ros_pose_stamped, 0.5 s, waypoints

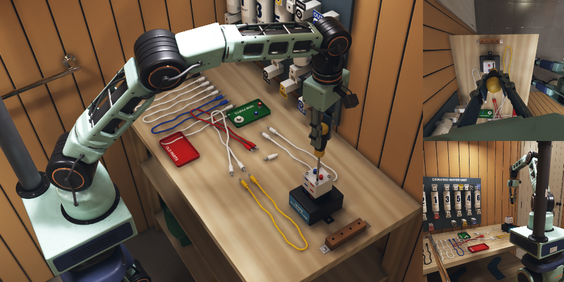R 576 -220 1168, 0 0 -100, -97 -25 0, 28. Base. Camera -28 -877 2037, 30 64 -70, 86 -50 -9
pose: {position: {x: 0.5757, y: -0.2204, z: 1.1676}, orientation: {x: 0.790, y: -0.613, z: -0.001, w: 0.000}}
gripper: {position: 0.0281}
base: {forward: 0.0000, left: 0.0000, turn_left: 0.000}

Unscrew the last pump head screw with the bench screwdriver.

pose: {position: {x: 0.5770, y: -0.2212, z: 1.1681}, orientation: {x: 0.347, y: -0.938, z: -0.002, w: 0.003}}
gripper: {position: 0.0000}
base: {forward: -0.0004, left: 0.0003, turn_left: 0.000}
